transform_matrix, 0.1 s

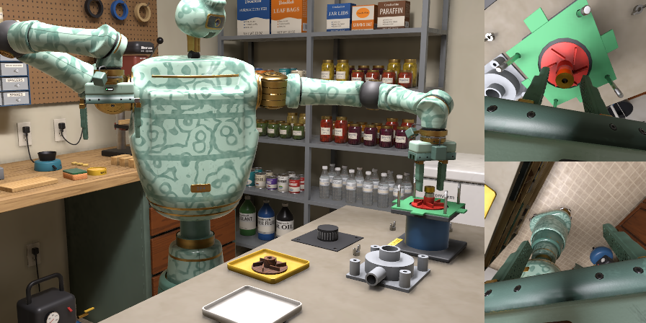R 362 -242 332, 0 0 -100, 0 -100 0, 110. L 428 573 174, -1 0 -100, 5 100 -1, 48. Base. Camera 1687 -214 493, -96 21 -18, 22 98 0
right matrix: 1.000 0.000 -0.001 0.362 0.000 -1.000 0.000 -0.242 -0.001 0.000 -1.000 0.332; gripper: 0.110
left matrix: -0.999 0.048 -0.007 0.428 0.048 0.999 -0.005 0.573 0.007 -0.005 -1.000 0.174; gripper: 0.048
base: 0.000 0.000 0.000

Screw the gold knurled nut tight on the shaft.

right matrix: 1.000 0.000 0.000 0.362 0.000 -1.000 0.000 -0.242 0.000 0.000 -1.000 0.332
left matrix: -0.967 -0.254 -0.006 0.428 -0.254 0.967 -0.007 0.572 0.008 -0.005 -1.000 0.175; gripper: 0.015
